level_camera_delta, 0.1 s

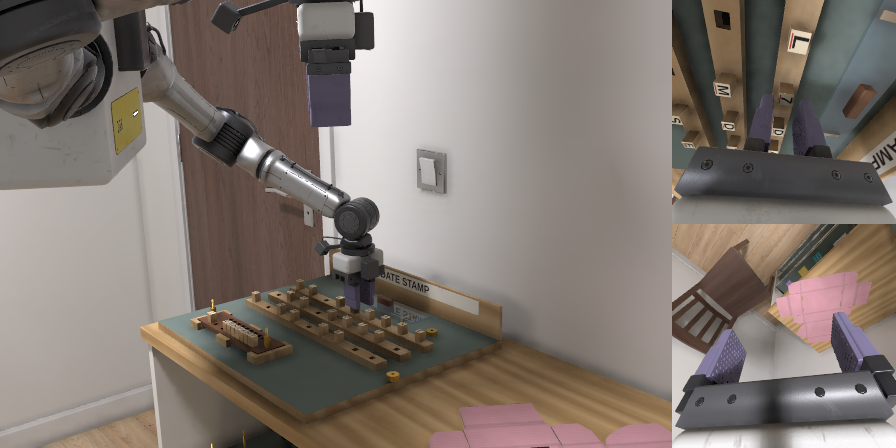R -12 112 875, 0 100 0, -5 0 100, 94. L 25 608 1649, 0 100 0, 80 0 59, 24. Base. Camera 1513, -1 26 97, 100 4 0

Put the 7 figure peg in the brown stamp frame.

R500500500 L499511500500500500500 B500500500
